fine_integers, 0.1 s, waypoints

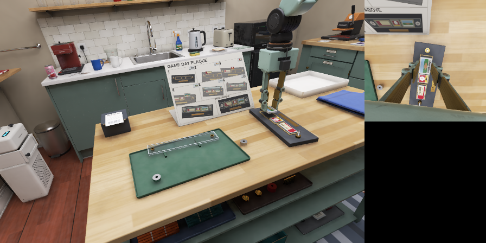R 933 5 72, -1 1 -100, -16 -99 -1, 41. Camera 331 615 464, 83 -26 -50, -34 -94 -9
93320,468,7209,-31212,2500,169,4088

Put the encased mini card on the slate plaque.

93249,501,6638,-31361,2267,14,3122
